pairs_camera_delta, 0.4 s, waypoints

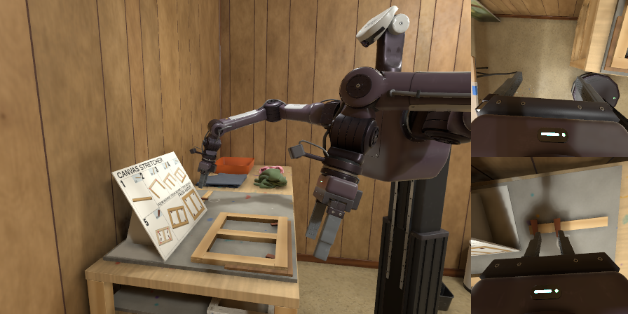R -161 133 1265, -25 94 22, 22 -16 96, 34. L 148 154 480, -32 95 2, 16 3 99, 110. Base. Camera 444, 0 -99 -17

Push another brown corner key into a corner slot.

R: position x=-19 y=+34 z=+36 rotation rx=-0.2 ry=-1.6 rz=-0.4 | L: position x=+0 y=+0 z=+0 | base forward=+0 left=+0 turn_left=+0.0
